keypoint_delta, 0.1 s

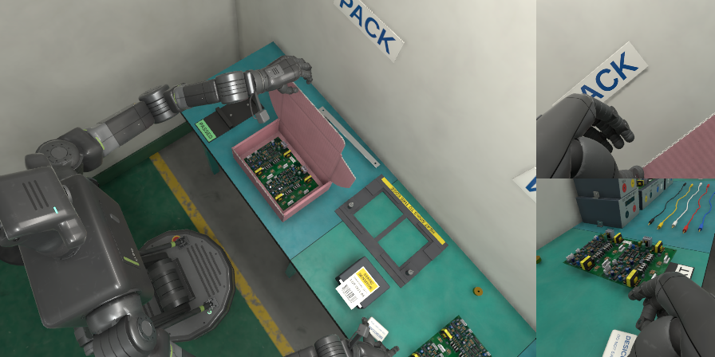R 347 1161 -58, 45 74 50, 74 0 -67, 72, tips 15 -12 123, 16 104 124, 6 45 80, -11 40 76, -21 38 78. L 104 858 599, 50 82 27, -72 57 -38, 28, tips 15 -25 125, 21 -68 125, 4 -69 125, -13 -69 122, -27 -71 109. Base. Camera 1244, 1 94 35, 100 -1 0

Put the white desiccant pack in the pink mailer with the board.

R500500500503500497497500503t500500500i500502500m501499495r500500492l500500483 L500500500497503498504497502t500500500m500500500r500499500l500500500 B500500500
